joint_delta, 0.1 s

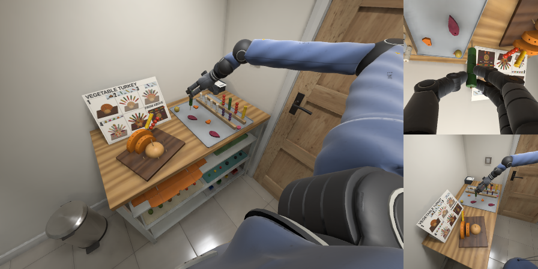R joints 114 74 -114 112 -41 -1 21, 834 -411 236, 61 37 -70, -37 91 16, 9, tips 0 -17 175, 15 14 177, -15 16 178. Torso joints 705. Base. Camera 126 -51 665, 62 -37 -69, -51 -86 0

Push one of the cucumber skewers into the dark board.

R494475505529508482549491t500521490i500484493m500481492 B500500500
